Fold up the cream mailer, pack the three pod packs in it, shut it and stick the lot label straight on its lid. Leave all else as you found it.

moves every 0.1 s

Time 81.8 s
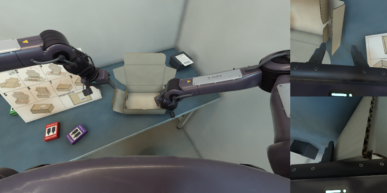C556 R533649355507572569410535473022e593555306 L455620346527593523404528501060e387536284 E500556

L465510503502499472500e462531442
L468514505503498472500
L478520506503498472500
L492530508502498472500
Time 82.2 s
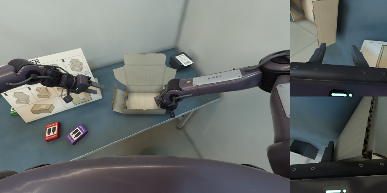C556 R533649355507572569410535473022e593555306 L443628349563572527424566501060e376548263 E500556

L501533509502498475500
L505527507502498480500
L505518504501499487500
hold
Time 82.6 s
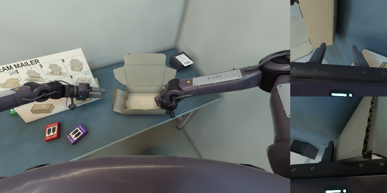C556 R533649355507572569410535473022e593555306 L444639351579554530444583501060e377555266 E500556

hold
hold
hold
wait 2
L502501501500500499500
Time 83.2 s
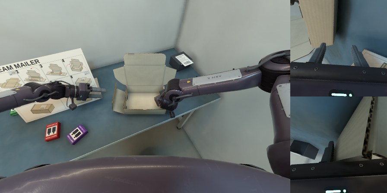C556 R533649355507572569410535473022e593555306 L444638351579553530444583501060e377555267 E500556

hold
hold
hold
L507502501
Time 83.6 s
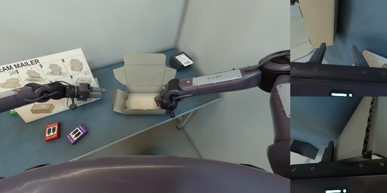C556 R533649355507572569410535473022e593555306 L445639351579553530444583501060e377556267 E500556

L516504501
L525506501499499499500
L530507501e506504515
L530506503500500498500
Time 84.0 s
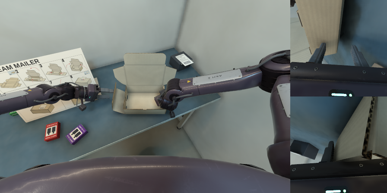C556 R533649355507572569410535473022e593554306 L456641351580552530445584500060e379556271 E500556

L528503505
L525501504
L523498504500499502500
L521496505500499508500
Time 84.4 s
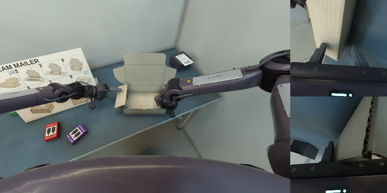C556 R533649355507572569410535473022e593554306 L467640353579553530444583500060e381558276 E500556

L520495505500500514500
L518496505500500516500
L516498504499500517500e513484522
L516499503499500517500
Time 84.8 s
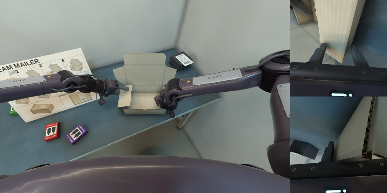C556 R533649355507572569410535473022e593555306 L475639355564571530426567500060e386553284 E500556

L515500502500500517500
L514502501500500517500
L513503502501501516500
L508506502505501515500
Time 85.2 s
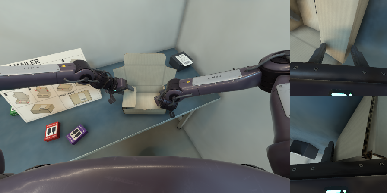C556 R533649355507572569410535473022e593555306 L480640355544584532411546502061e394548294 E500556

L502509503509502515500
L498511502510503515500e511505510
L497510502510504514500
L495509502510504514500
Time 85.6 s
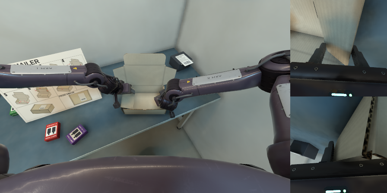C556 R533649355507572569410535473022e593555306 L480644356527586544404524512061e399549298 E500556

L494507502511504514500
L492509502510505515500
L490510502509505516500
L487512502508505517500e517498512
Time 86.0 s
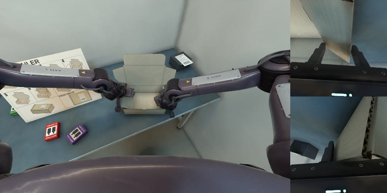C556 R532649356507572569410534473022e592555307 L479644357515581557402502522063e403548302 E500556

L485513502508505518500e515504511
L484514502507505519500e512512510
L483514501507505521507
L492505501508506518500
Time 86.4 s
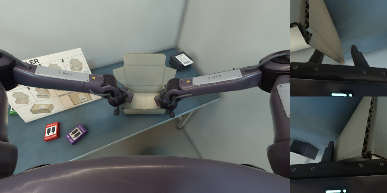C556 R533649355507572569410534473022e593555306 L476646357500574567408474529061e410550306 E500556

L499499499507505515500
L498500499504503510500
hold
hold
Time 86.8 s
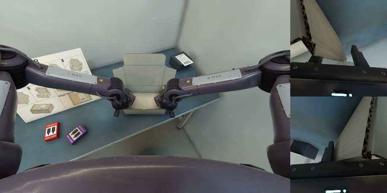C556 R532649355507572569410534473022e592555306 L476645357495570571413462531061e415551308 E500556

hold
hold
L498502499499499500460
L498502499499499500460
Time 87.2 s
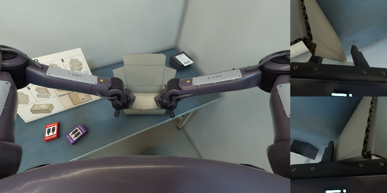C556 R532649355507572569410534473022e593555306 L476646356494570571413462530061e415551308 E500556

L498502500499500500460
hold
L495501501499499501460
L494500502500499501461
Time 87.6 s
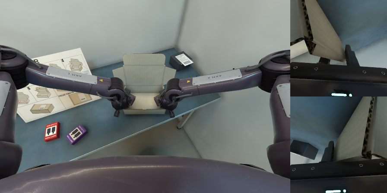C556 R532649355506572569410534472022e593555306 L475646356495570571412463531028e415551308 E500556

hold
R500513500503499497500 L499502500
L499505500
L499509500
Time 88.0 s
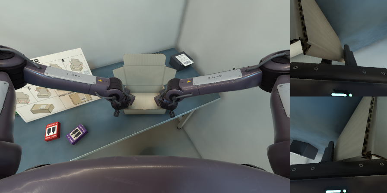C556 R533649355506572569410534472022e593554306 L475646357496570571412463531024e415551308 E500556

L499514500
L500518500e510507504
L500520500
L500519500497500503500
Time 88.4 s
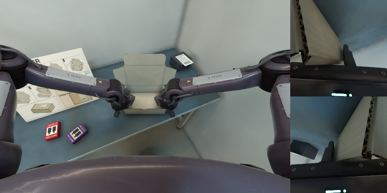C556 R533649356506572569410534472022e593555307 L475647358496569573412464530021e415551309 E500556

hold
hold
R498513501503498497500 L500518499497500503507
R498513502503497497500
L501518500
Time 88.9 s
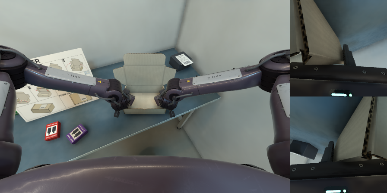C556 R533649356506572569410534472022e593554307 L475647358496569572411465529020e415551309 E500556

L501519500
L501520500
L501518500
L502517500
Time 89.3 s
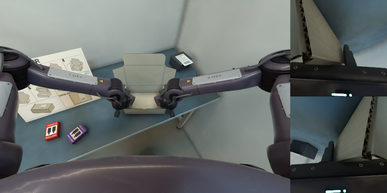C556 R533649356506572569410535472022e593555307 L475648357495571570412464530023e416552310 E500556

hold
hold
R498514502503498497510 L502517501501501502510
R498514502503498497508 L502518501
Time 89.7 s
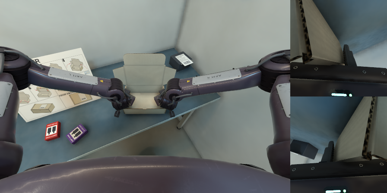C556 R533649357506572569411535472022e593555307 L475648358494571570412464530023e416553310 E500556

hold
L502518501501501502490
R499515502503498498500 L502517501501501502490
R500514502 L500515501502501501490
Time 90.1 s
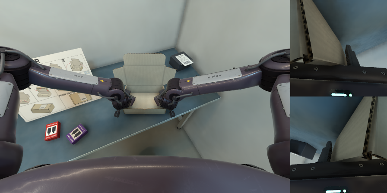C556 R532649356505573568411535469032e593554307 L476649357495573568412464532029e416553310 E500556

hold
hold
L501515501503501501500
hold
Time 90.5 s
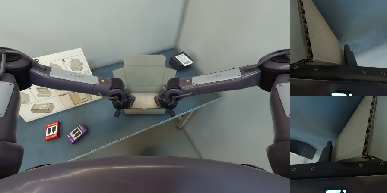C556 R532649356506573568412536469030e592554307 L475649357494572569412463531025e416553310 E500556

L501514501
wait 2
R500513502505500499530 L501514501503501500540
L501514501503501500540
L501514501503501501540
L501514501503501501540
L502514501503501500540
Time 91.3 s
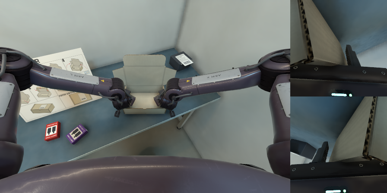C556 R532649356506573568412536469057e592554307 L475649357494573568412463531042e416553310 E500556

L501514501503501500540
L500513501504500500540
L500513501504500500540
L499513501504500500540
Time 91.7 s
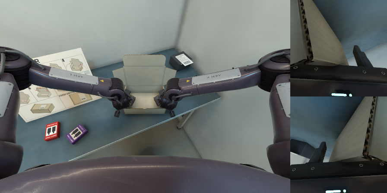C556 R532649356506573568412536469060e592554307 L475649357495573568413464532076e416553309 E500556

L499513501504499501534
hold
L503517500501502499500
hold
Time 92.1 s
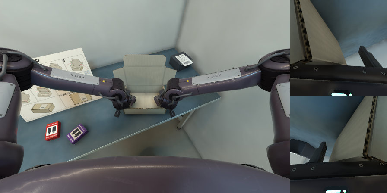C556 R532649356506573568412536469060e593554307 L475648358492571570412462529101e417554310 E500556

hold
hold
hold
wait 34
R501512502 L503516499
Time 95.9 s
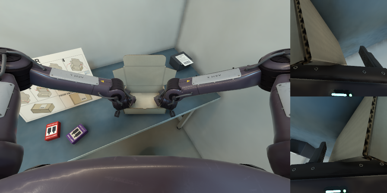C556 R532649356506573568412536469060e593554307 L475648358493571570412462529101e416553310 E500556

R501510502 L503514499
R501507502 L503511499
R501504502 L503508499e504498502
R501500502 L503504499
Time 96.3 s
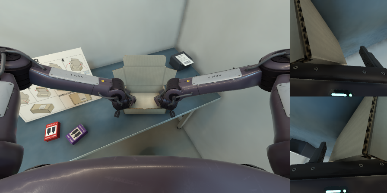C556 R532649355506573569412536469060e593554306 L475648357493571570412462529104e417553309 E500556

R500496502 L503500499
R500487502 L503489499
R500472500e504489498 L503473499e494488496
R503460494499498499500e510480495 L498459494498503500500e487477493
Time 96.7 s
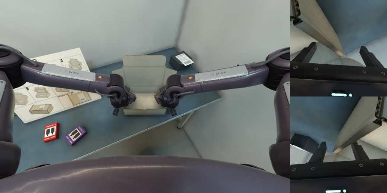C556 R532640354506571570412537470060e594552303 L475640355494571570413462532106e414550306 E500556

R508455487493495498500e518473489 L491456484491507502500e477471486
R515464479485490496500 L482466475483512505500e469472478
R522483470478484493500 L474484467476517507500e466480473
R526495468475479492500 L468499461475522508500e463490468
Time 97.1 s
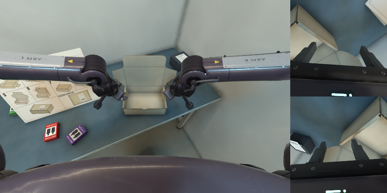C556 R540628344501586550423533445060e605541296 L466628344500588548426467559106e402538298 E500556

R525498471476475492500 L465506459479528509500
R522497475479472492500 L463509459484533508500
R521496478482470492500 L461512459488535507500
R519496481484469493500 L461513461491535507500
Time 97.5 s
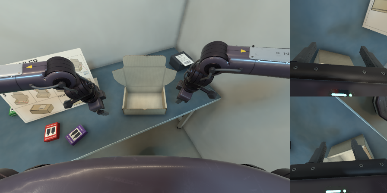C556 R550626334496598521459518411060e614537287 L449632326507596526469477592106e384540279 E500556

R519496482484468494500 L462513461493535507500
R518496486486472494500e497490501 L462512461493536507500
R514498489490479495500e492485504 L462512461492536507500
R508498493494487497500e494488503 L460512461492536507500
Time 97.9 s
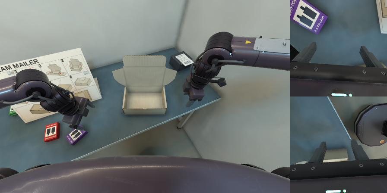C556 R557625328499600502497502400060e614533286 L432637310507599511525487596106e374546258 E500556

R504499496497495499500e496494502 L460512462492536507500
L466510466493532507500
R501501499500500500500 L473507474495524506500
L483505484497515504500
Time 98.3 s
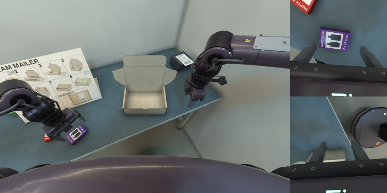C556 R557624328499600500499500400060e614531286 L418641297501600501563499578106e372552244 E500556

L493502493
hold
L501500499500500500500
hold
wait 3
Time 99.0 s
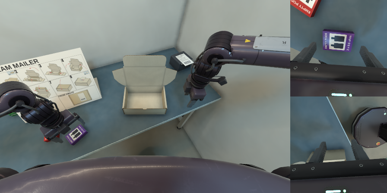C556 R557625328500600500499500400060e613531286 L417642296500600500565500576106e372553242 E500556

R502500498 L500498498
hold
hold
hold
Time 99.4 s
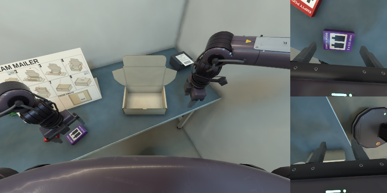C556 R557625328500600500499500400060e614531286 L416641296500600500565500576106e372553241 E500556

R501500499 L501502499
L500510498
L499520498
L499527499500501500500
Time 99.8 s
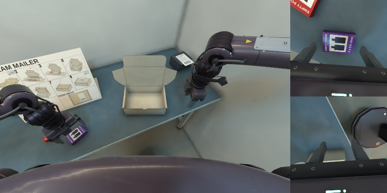C556 R558625328500600500499500400060e614531286 L416646296500600500565500576106e372553243 E500556

L500527499
L500516499
L500504499
R501499498
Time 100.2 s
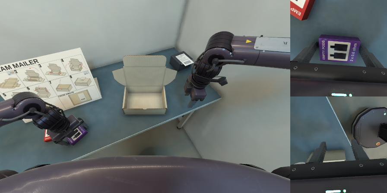C556 R558625328500600500499500400060e614531286 L416654295500600500566500575106e372553246 E500556

hold
hold
hold
L500500499500500500472
hold
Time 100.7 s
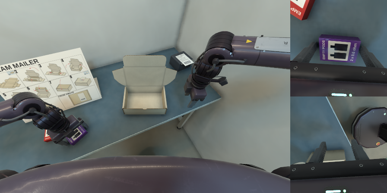C556 R558625328500600500499500400060e614531286 L416654295500600500566500575106e372553246 E500556

hold
L501499499
hold
hold
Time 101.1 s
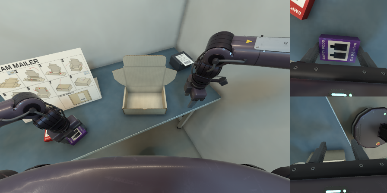C556 R558625328500600500499500400060e614531286 L416654295500600500566500575084e372553246 E500556

hold
hold
L501493499
L501483499
L508474503500498500500
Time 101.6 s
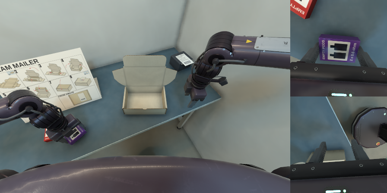C556 R558625327500600500499500400060e614531286 L417649296500600500566500575084e372553244 E500556

L522469511500495501500
L537471518500492501500
L548479523500490500500
L554485526500489500500
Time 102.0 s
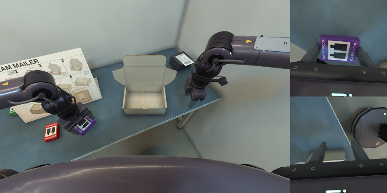C556 R558625328500600500499500400060e614531286 L434638304499600500555500583084e376546262 E500556

L555487526500489500500
L554487525500489499500
L554486525500489499500e543483553
L554486526500489500500e547481548
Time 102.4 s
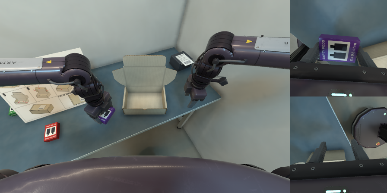C556 R558625327500600500499500400060e614531285 L458633316499600499540501592084e392539289 E500556

L555486526501489500500e551479541
L554487526501488500500e552482534
L553486526501488500500e551489528
L553487525500489499500e551495523
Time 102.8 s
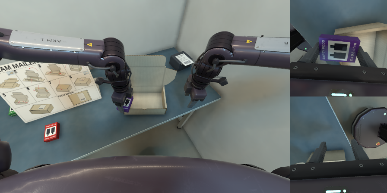C556 R557625327499600500499500400060e613531285 L482627327499600499523501597084e415531304 E500556

L554490525500489499500e555491518
L554496526501489499500e558495515
L552504526501489500500e558507513
L550515522501490500500e557518510
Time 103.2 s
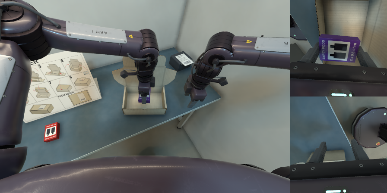C556 R557625327499600500499500400060e613531285 L507627339499600499506501600084e440531311 E500556

L546525516501493499500e553524506
L532535508501497499500e539527503
L512544502e520532503
L500545500e510534502
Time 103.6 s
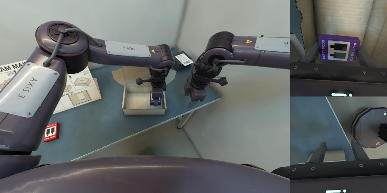C556 R557625327499600500499500400060e613531285 L518644342500600499501501600084e457542312 E500556

L496539499e506528501
L497527499e506517500
L498512498e504507500
Le501504500
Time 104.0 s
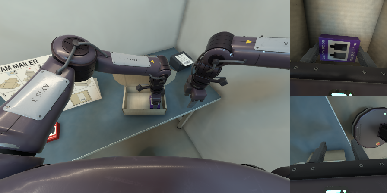C556 R557625327499600500499500400060e613531285 L518654342500600500502500600084e459550313 E500556

hold
hold
L498500499500499500515
hold
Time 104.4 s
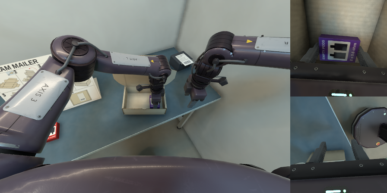C556 R557625327499600500499500400060e613531285 L518653342500600500501500600084e459550313 E500556

hold
hold
hold
hold
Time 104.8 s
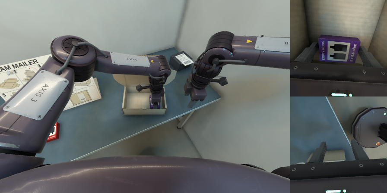C556 R557625327499600500499500400060e613531285 L518654342500600500501500600099e459550313 E500556

L499492499
L499479499
L498463499
L495448499
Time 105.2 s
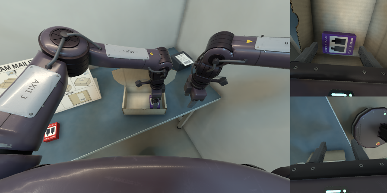C556 R557625327499600500499500400060e613531285 L518642342500600500501500600099e456545313 E500556

L481452496e476470498
L457471490500499499500e452477497
L440489484500497497500
L435500480500496497500
